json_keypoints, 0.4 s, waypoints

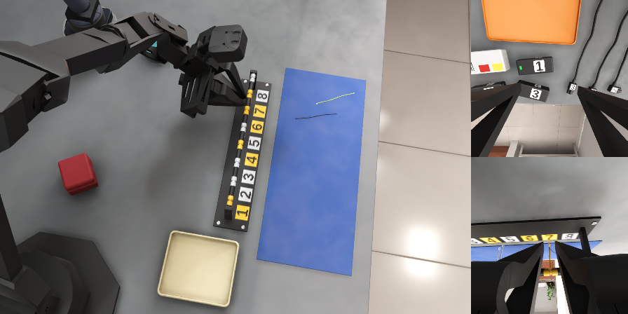R 290 -91 839, 71 0 -70, 0 100 -1, 13. L 395 471 999, -2 3 -100, 1 100 3, 66. Camera 333 -495 1547, -4 38 -92, 99 17 2
{"right": {"points": [205.0, -90.9, 923.4, 290.2, -107.9, 839.1, 290.2, -74.9, 838.9]}, "left": {"points": [397.0, 467.1, 1118.8, 395.6, 513.8, 1000.2, 394.7, 427.8, 997.5]}}

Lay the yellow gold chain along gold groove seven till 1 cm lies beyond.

{"right": {"points": [203.9, -92.3, 924.6, 286.9, -110.3, 838.3, 286.8, -77.6, 837.5]}, "left": {"points": [397.2, 466.9, 1119.1, 395.9, 513.9, 1000.6, 394.9, 427.9, 997.7]}}
